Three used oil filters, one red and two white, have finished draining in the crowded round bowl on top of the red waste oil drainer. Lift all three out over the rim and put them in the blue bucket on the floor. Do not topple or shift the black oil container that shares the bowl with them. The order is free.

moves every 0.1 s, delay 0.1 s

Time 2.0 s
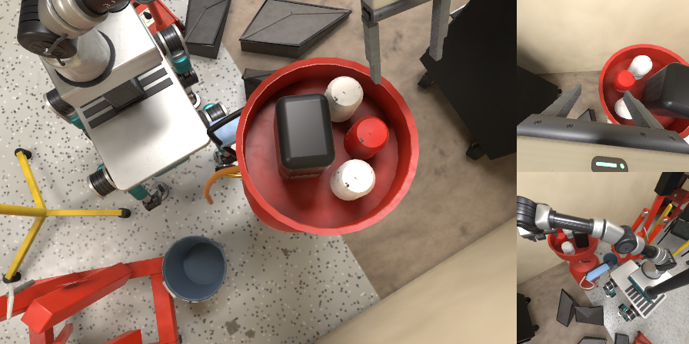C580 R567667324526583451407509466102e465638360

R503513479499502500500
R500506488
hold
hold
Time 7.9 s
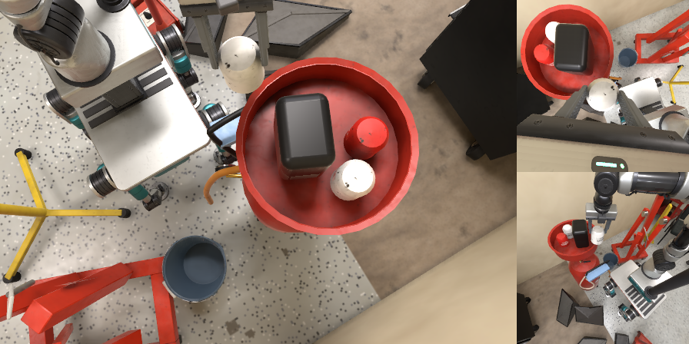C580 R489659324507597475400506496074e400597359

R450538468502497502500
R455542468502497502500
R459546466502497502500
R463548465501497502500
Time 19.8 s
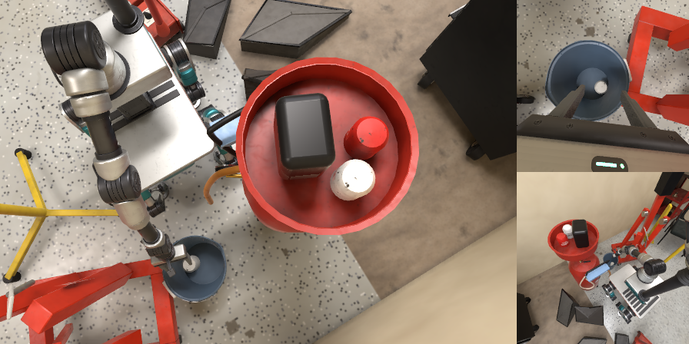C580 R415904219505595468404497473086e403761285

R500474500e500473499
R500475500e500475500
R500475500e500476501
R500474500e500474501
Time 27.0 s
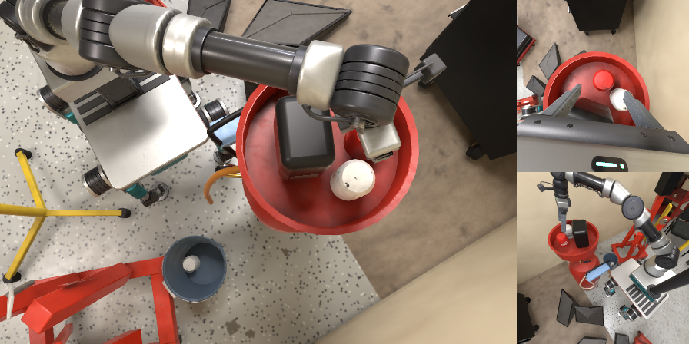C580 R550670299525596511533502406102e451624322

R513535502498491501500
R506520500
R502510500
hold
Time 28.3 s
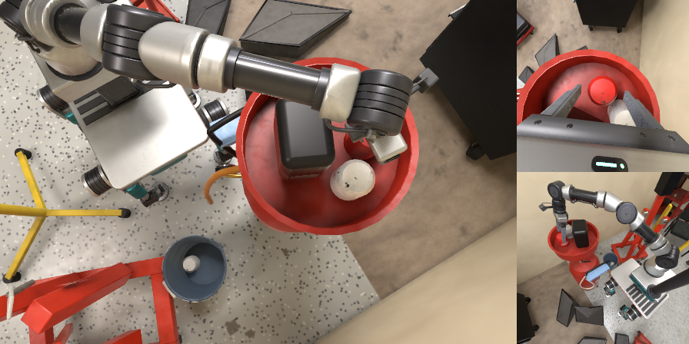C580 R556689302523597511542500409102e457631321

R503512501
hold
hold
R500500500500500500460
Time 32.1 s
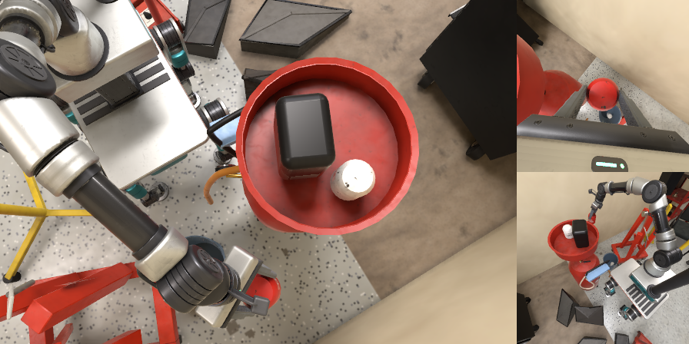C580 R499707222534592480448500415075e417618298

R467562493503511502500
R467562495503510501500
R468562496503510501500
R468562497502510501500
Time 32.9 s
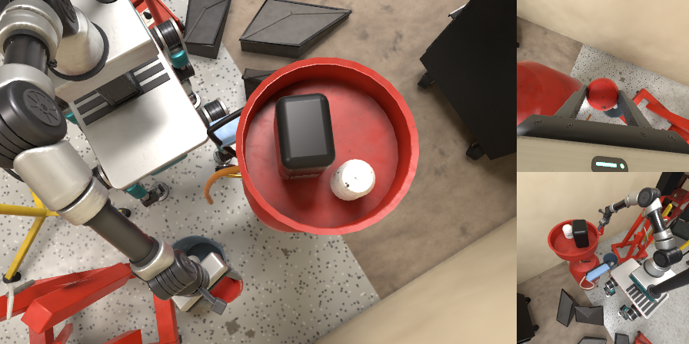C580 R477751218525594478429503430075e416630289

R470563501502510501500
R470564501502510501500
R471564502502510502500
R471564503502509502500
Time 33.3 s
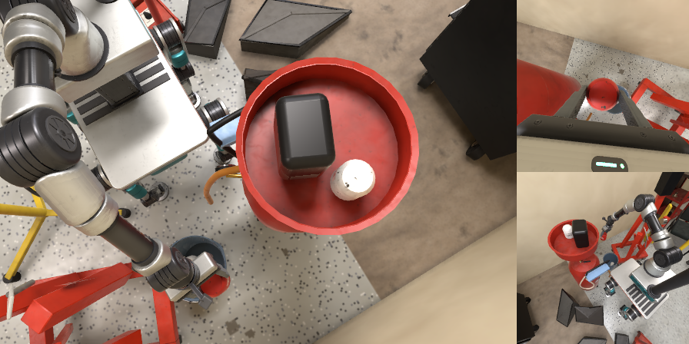C580 R467773218522595478421504439075e417641283

R471563504501509502500
R471563504501509501500
R471563504501509501500
R471564504501509501500
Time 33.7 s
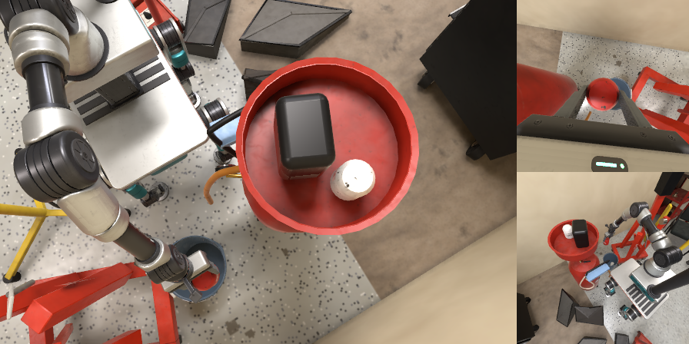C580 R457795219517596478414504449075e419655278

R472564504501509501500
R472564506501510502500
R472564506501509502500
R472563507501509502500
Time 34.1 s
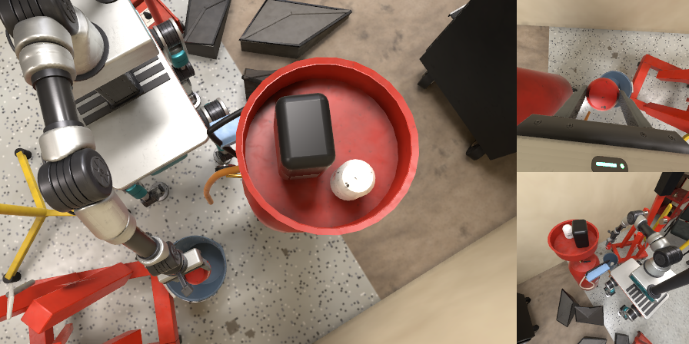C580 R447818221514597478409503458075e418673275

R472563507501509501500
R472561508500509501500
R474558508500509501500
R479547508499507501500
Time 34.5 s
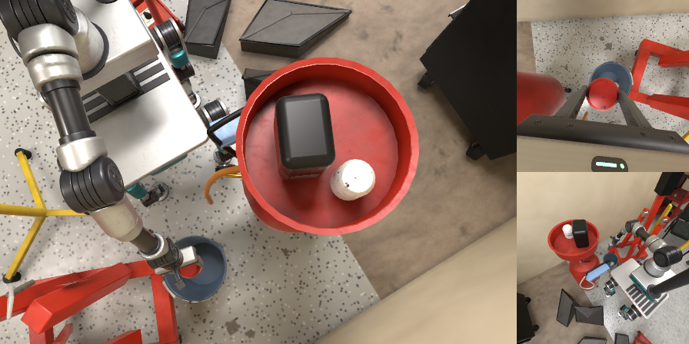C580 R438840223509597478405502469075e416693276

R484535506500505501500
R491519504
R496508502500501500500
hold
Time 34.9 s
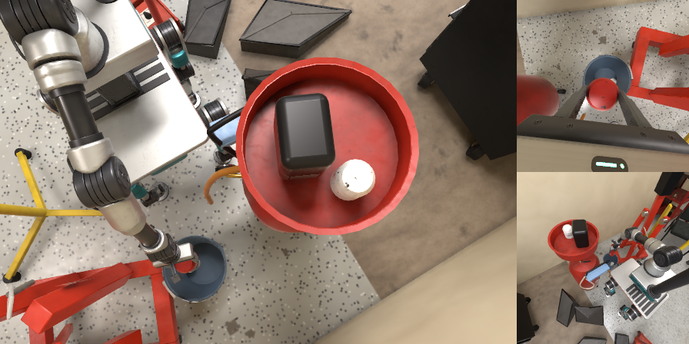C580 R431854226507597478403501475075e415707280

hold
hold
hold
R500501500
R500505500e499505499
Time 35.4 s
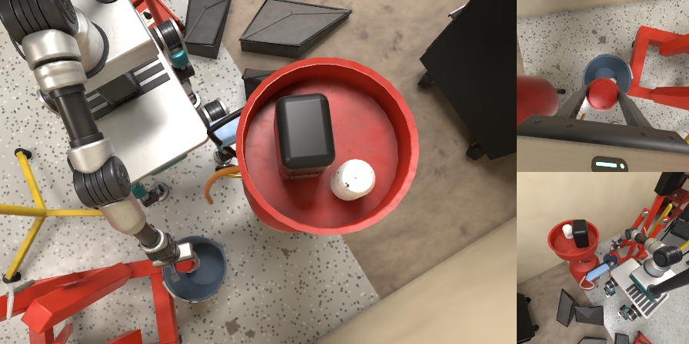C580 R431855226507597477403501475075e414707280

R500510500e499510499
R500515500e499515499
R500519500e500519500
R500524500e500525501
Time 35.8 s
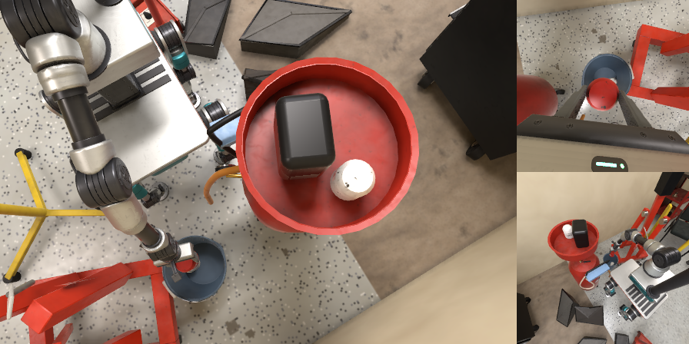C580 R431859226507597477403501475075e414710280

R500529500e499530502
R500528500e499530501
R500525500e500525500
R500524500e500524499
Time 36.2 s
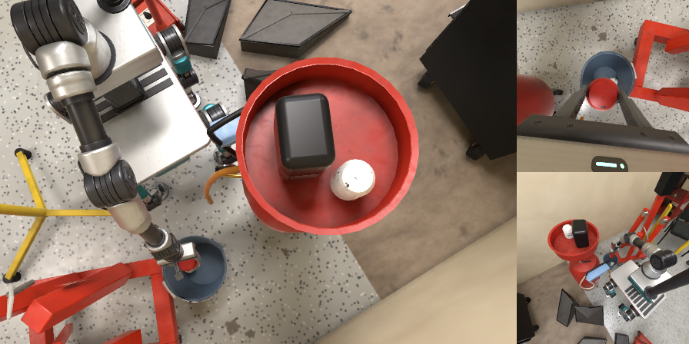C580 R431869226507597477403501475075e414720280

R500524500e501524499
R500525500e500525500
R500524500e500524500
R500523500e500523499
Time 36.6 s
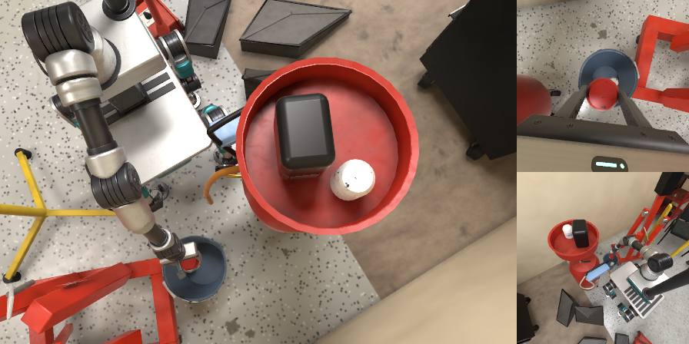C580 R431877226507597477403501475075e414729280

R500524500e500524499
R500524500e500524499
R500524500e500524499
R500525500e500525500
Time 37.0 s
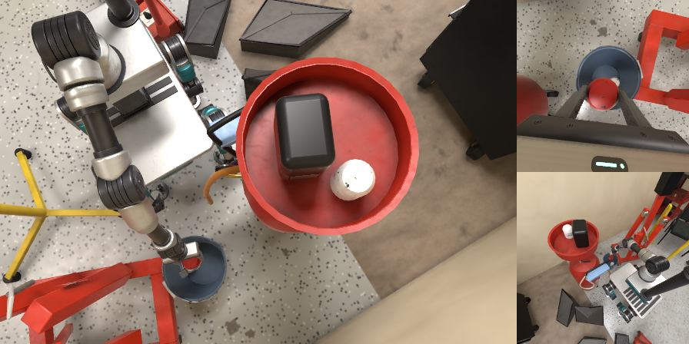C580 R431886226507597477403501475075e414737280

R500525500e500525500
R500524500e501524500
R500523500e501523499
R500523500e501523499
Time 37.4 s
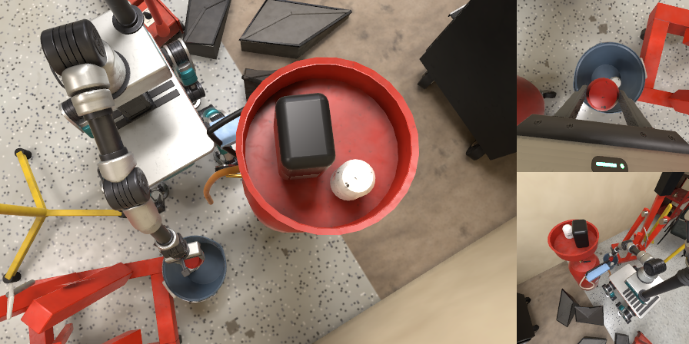C580 R431895226507597477403501475075e414746281

R500525500e500525500
R500524500e500525500
R500522500e500522499
R500522500e500522499
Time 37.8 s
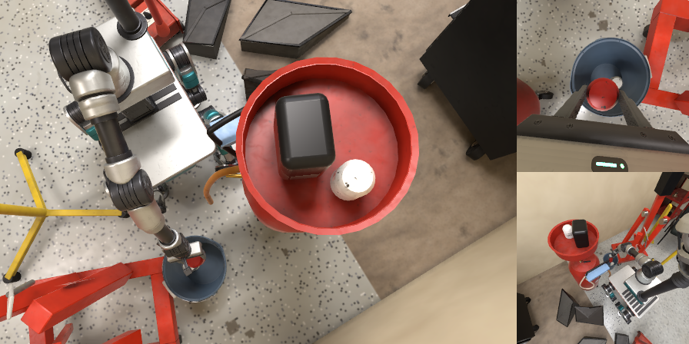C580 R431903226507597477403501475075e414755281

R500522500e500522499
R500524500e500524500
R500524500e500524500
R500524500e500524499
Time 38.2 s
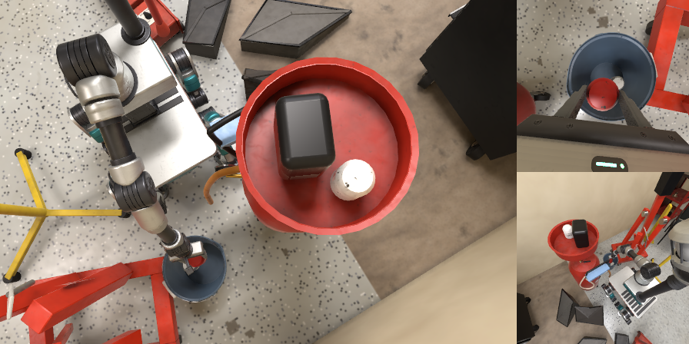C580 R431910226507597477403501475075e414763280

R500524500e500523499
R500524500e500524499
R500524500e500525500
R500522500e500523500
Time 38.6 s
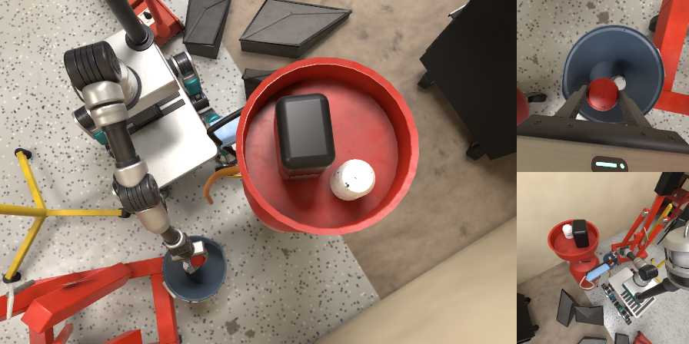C580 R431920226507597477403501475075e414772280

R500521500e501521499
R500519500e501518498
R500517500e501516497
R500513499e501512497
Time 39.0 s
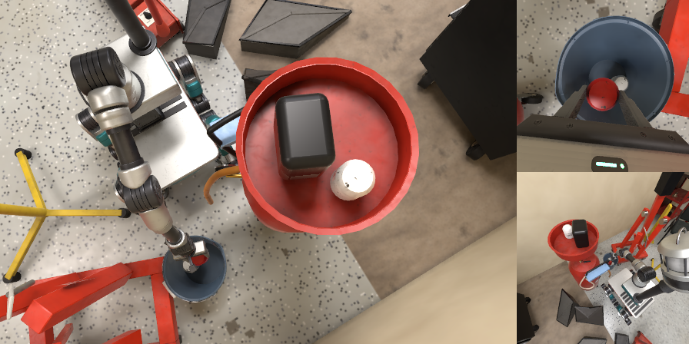C580 R431928226507597477403501475075e414779280

R500509500e501509498
R500504500
hold
hold
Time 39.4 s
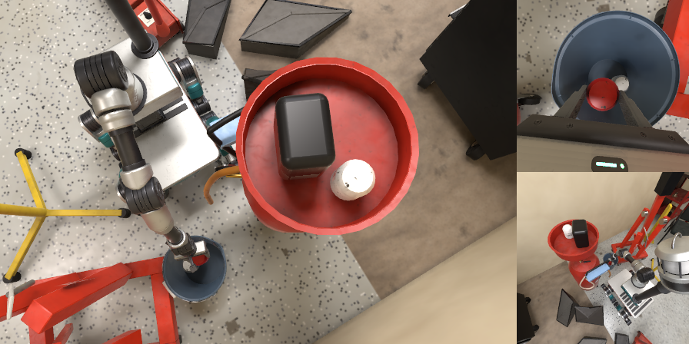C580 R431931226507597477403501475075e414783280

R500509501499500500500
R500518501497500499500
R500529503495499498500
R500534503493499498500
R500533502
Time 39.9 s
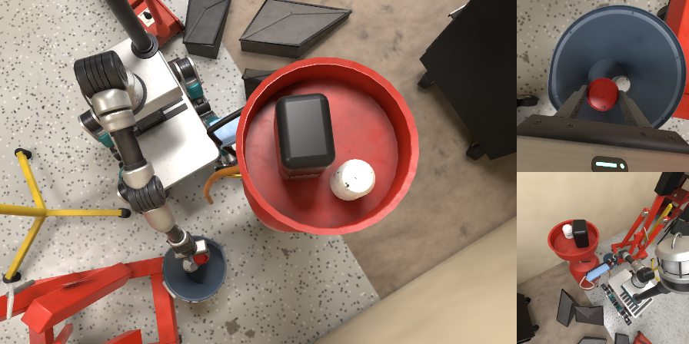C580 R431936226508596475403501475075e414788282

R500529501
R500518500
R500509500499500500511
hold
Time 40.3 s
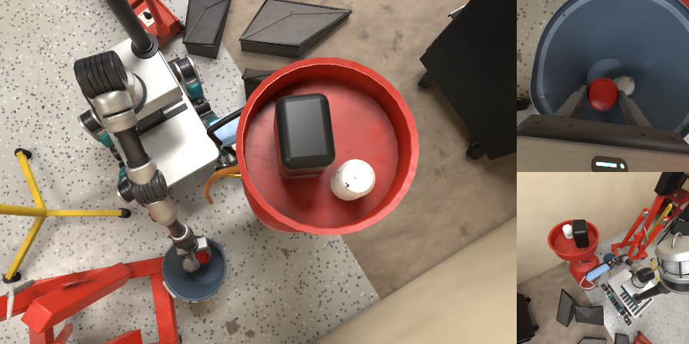C580 R431946227509595471403501474075e412802289

R500500500
hold
hold
hold
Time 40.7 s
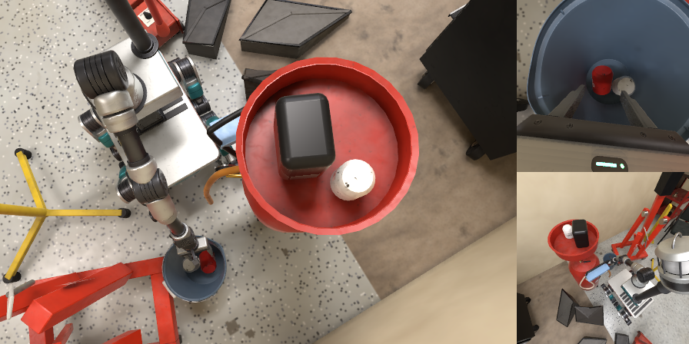C580 R431947226509595470403501474086e412802289

hold
R500498500
R500494500e498494499
R500489500e498489499
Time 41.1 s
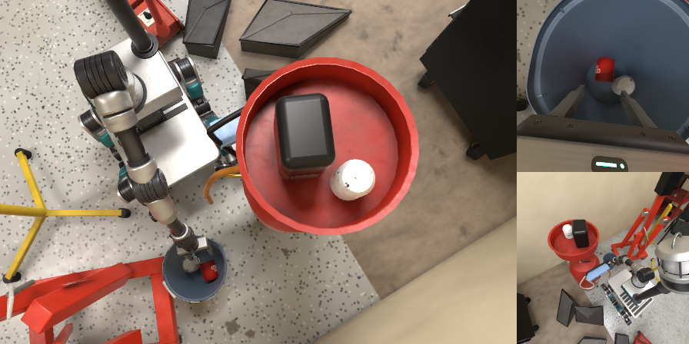C580 R431947227509595470403501474086e412802289

R500484500e498485501
R500480500e499480501
R500475500e500475499
R500470500e501468496
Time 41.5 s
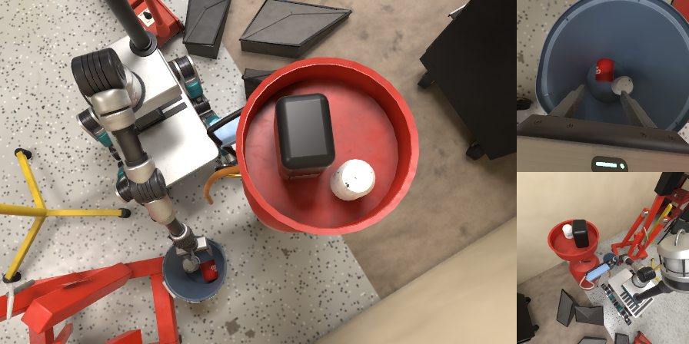C580 R431942227509595470403501474086e412797289

R500468500e502465495
R500470500e501468497
R500472500e501471498
R500475501e500475500
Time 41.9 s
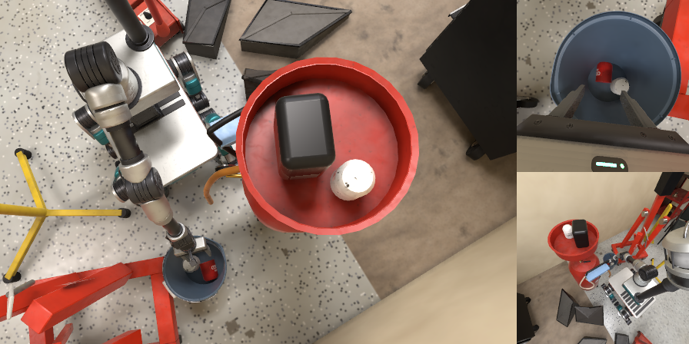C580 R431931226509595470403501474086e412786287

R500475500e500475500
R500476500e499476501
R500475500e500475500
R500475500e500475500
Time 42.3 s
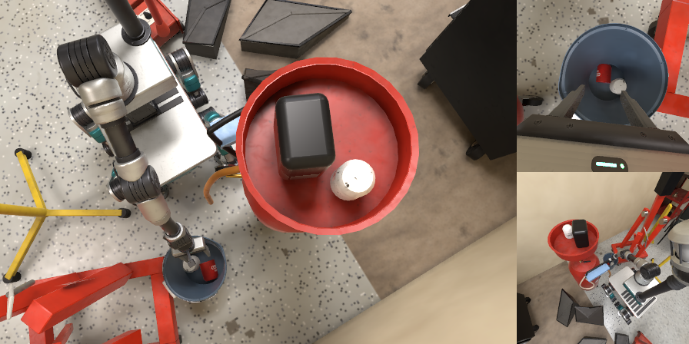C580 R431923227509595470403501474086e412777287

R500475500e500475500
R500476500e500476501
R500476500e500476501
R500476500e500476501
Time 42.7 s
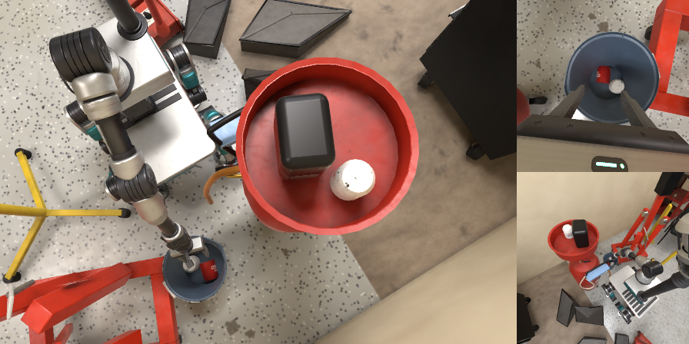C580 R431914227509595470403501474086e412768287

R500474500e500473499
R500474500e500474499
R500474500e500474500
R500474500e500474500
